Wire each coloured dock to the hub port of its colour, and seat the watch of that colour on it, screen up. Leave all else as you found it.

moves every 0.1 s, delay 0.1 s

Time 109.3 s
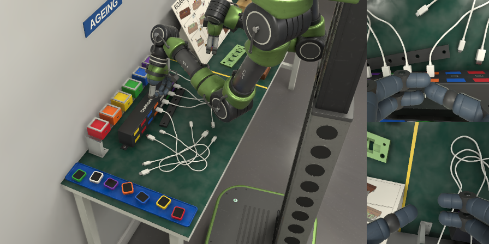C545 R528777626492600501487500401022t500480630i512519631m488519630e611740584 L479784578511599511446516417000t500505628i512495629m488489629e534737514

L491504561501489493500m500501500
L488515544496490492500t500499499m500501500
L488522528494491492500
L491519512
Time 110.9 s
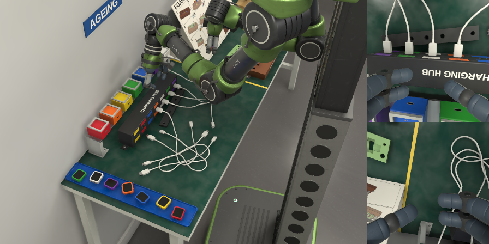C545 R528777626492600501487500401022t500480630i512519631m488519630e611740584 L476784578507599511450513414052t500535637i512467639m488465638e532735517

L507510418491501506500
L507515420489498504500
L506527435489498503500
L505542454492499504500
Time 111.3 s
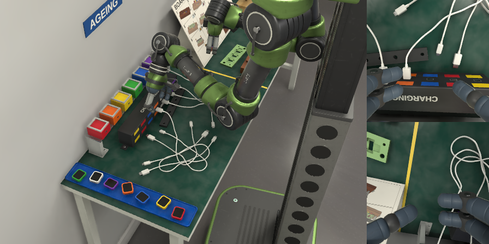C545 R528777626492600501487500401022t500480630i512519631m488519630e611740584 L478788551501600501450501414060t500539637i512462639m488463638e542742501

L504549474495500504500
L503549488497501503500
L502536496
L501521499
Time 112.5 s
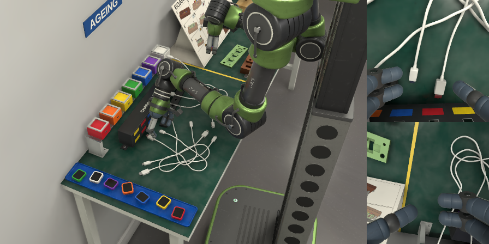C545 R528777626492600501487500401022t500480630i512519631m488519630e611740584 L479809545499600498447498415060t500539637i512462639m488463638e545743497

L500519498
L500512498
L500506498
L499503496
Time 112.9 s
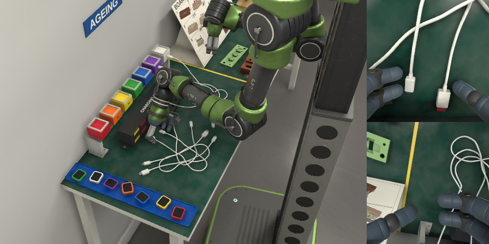C545 R528777626492600501487500401022t500480630i512519631m488519630e611740584 L478814544500600501445501416060t500539637i512462639m488463638e545743496

L498501494
L497501491
L496500490
L496500489
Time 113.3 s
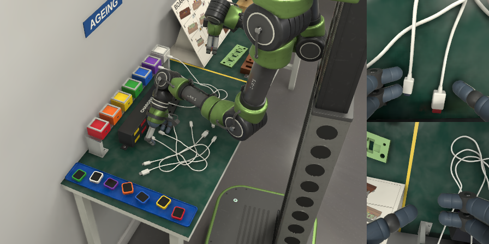C545 R528777626492600501487500401022t500480630i512519631m488519630e611740584 L477815542500600502445501416059t500538637i512462639m488462638e546743495

L497500490t500501501
L498500493
L499499496t500497494i500504494m500504494
L501493499t500489492i500512492m500512492
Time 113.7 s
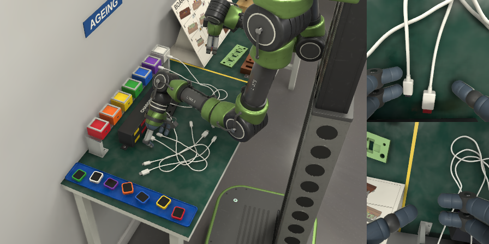C545 R528777626492600501487500401022t500480630i512519631m488519630e611740584 L476815540500600501445501416058t500538637i512463638m488463637e546743494

L502487502i500512493m500512493
L504486506498500501500t500489496i500511496m500511496
L507489510496499502500i500509499m500511499
L508493513494499503500t500495500i500506500m500505500
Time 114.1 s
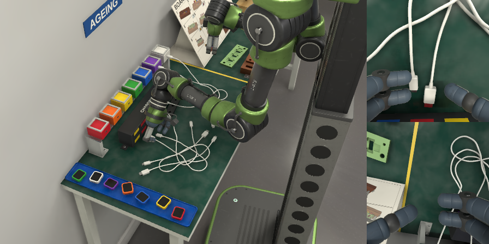C545 R528777626492600501487500401022t500480630i512519631m488519630e611740584 L477811541499600500445499416032t500525629i512476631m488477630e546743495

L509494513494499504500t500495500i500505500m500505500
L507496509t500495500i500505500m500503500
Lt500499500i500501500m500501500
Lt500497499i500503499m500503499
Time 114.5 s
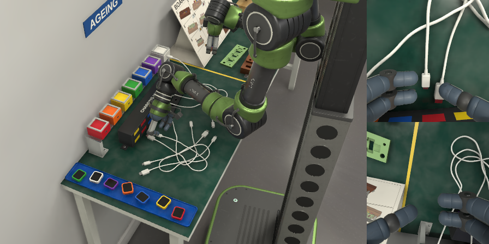C545 R528777626492600501487500401022t500480630i512519631m488519630e611740584 L479810545496600494446493416022t500520629i512482631m488481630e545742497

Lt500499500i500501500m500501500
Lt500497499i500503499m500502499
Lt500501500i500500501m500500501
Lt500498500i500501500m500501500
Lt500500501i500500501m500500501
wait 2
L500503500498497496500
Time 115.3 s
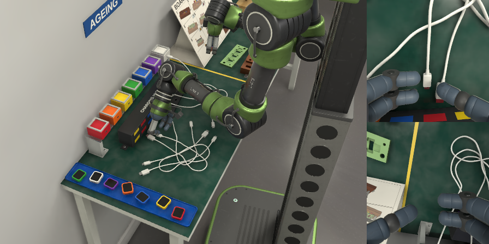C545 R528777626492600501487500401022t500480630i512519631m488519630e611740584 L479810545496600494446493416019t500519630i512483631m488483631e545742497

L499507500497494492500
L498509501496491490500
L498510501496491489500
L499511500497493492500
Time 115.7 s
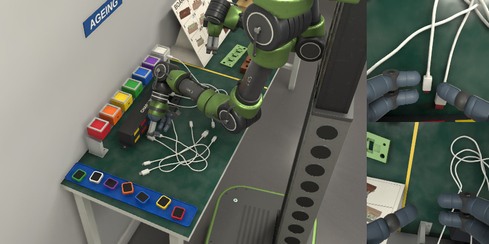C545 R528777626492600501487500401022t500480630i512519631m488519630e611740584 L478813545508599490454495412019t500519630i512483631m488483631e540741503

L500512499
L501511499
L501508499
L501505500
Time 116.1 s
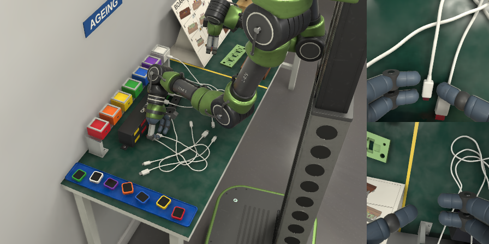C545 R528777626492600501487500401022t500480630i512519631m488519630e611740584 L478816545511599489455495411019t500518630i512483631m488483631e537740505

hold
Li500500499
L500501499t500496500i500505500m500504501
Lt500495500i500506500m500504501
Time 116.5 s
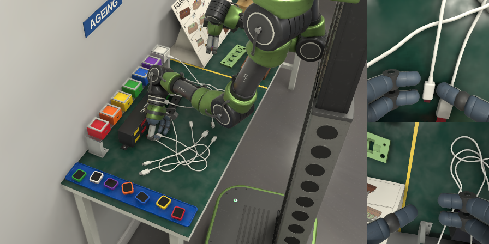C545 R528777626492600501487500401022t500480630i512519631m488519630e611740584 L479816545510599489455495411017t500518630i512484631m488484630e537740505

Lt500495500i500505500m500504501
Lt500495500i500506500m500505501
L501501498499500500500t500495499i500506499m500505500
Lt500500499i500501499m500502500
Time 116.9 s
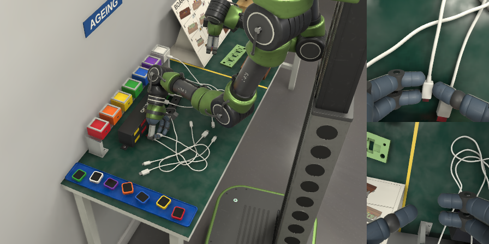C545 R528777626492600501487500401022t500480630i512519631m488519630e611740584 L478816546510599490455495411008t500513630i512489632m488487631e537740505

Lt500498498i500502498m500501499
Lt500496497m500502498
Lm500502499
hold
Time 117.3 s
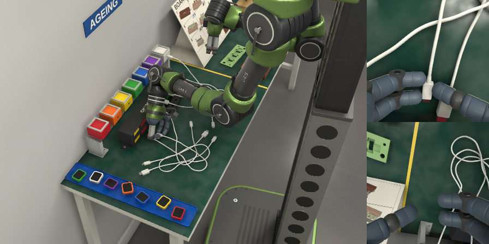C545 R528777626492600501487500401022t500480630i512519631m488519630e611740584 L478817545510599489455495411008t500513629i512489631m488487630e536740506

Li500503498
Lt500497499
hold
hold
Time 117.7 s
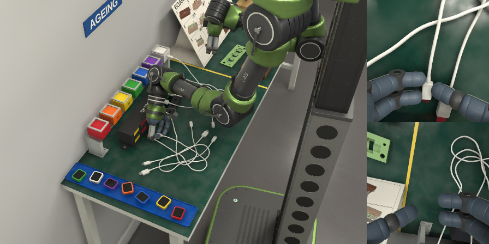C545 R528777626492600501487500401022t500480630i512519631m488519630e611740584 L478817545510599489455495411008t500512629i512489631m488487630e536740506

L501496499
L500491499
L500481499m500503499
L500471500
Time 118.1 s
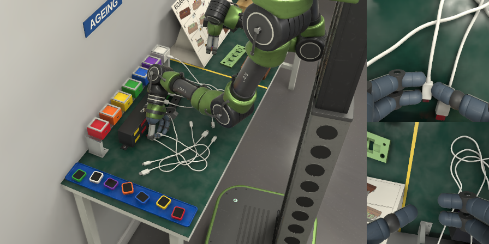C545 R528777626492600501487500401022t500480630i512519631m488519630e611740584 L478813545510599489455495411007t500512629i512489631m488487630e537740505

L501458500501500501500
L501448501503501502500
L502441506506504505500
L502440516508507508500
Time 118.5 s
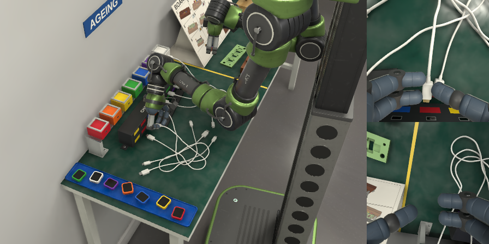C545 R528777626492600501487500401022t500480630i512519631m488519630e611740584 L478796547507600493453497412006t500512629i512490630m488488630e540741502

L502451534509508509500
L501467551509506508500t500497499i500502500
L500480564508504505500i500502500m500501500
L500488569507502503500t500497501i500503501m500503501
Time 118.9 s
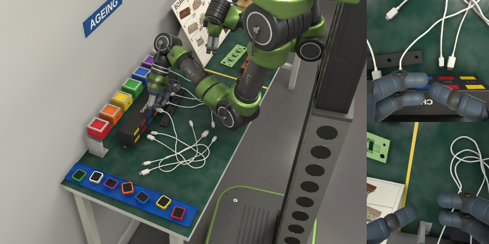C545 R528777626492600501487500401022t500480630i512519631m488519630e611740584 L478785564498600502448501415000t500508628i512493629m488490629e539740506

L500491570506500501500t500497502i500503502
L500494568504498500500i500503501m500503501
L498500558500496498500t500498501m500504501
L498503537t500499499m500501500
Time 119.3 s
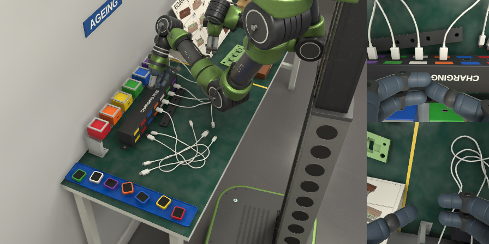C545 R528777626492600501487500401022t500480630i512519631m488519630e611740584 L477784585498600505450503414000t500506630i512495631m488493631e533734522

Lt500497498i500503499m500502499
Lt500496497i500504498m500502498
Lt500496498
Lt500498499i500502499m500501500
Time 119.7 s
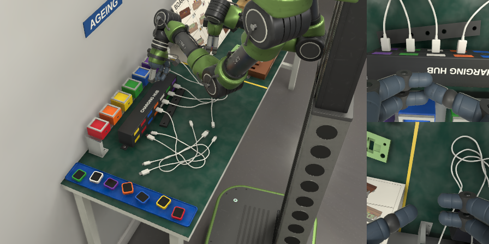C545 R528777626492600501487500401022t500480630i512519631m488519630e611740584 L477785588499600504451503413000t500504628i512496630m488494629e530731527

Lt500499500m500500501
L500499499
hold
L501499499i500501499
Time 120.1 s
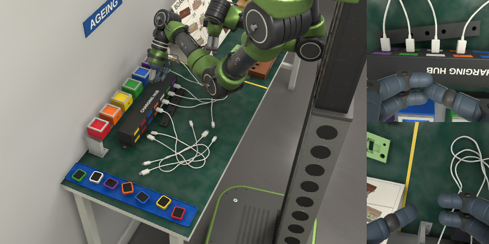C545 R528777626492600501487500401022t500480630i512519631m488519630e611740584 L477785588499600504450503413000t500505629i512496631m488494631e530731527

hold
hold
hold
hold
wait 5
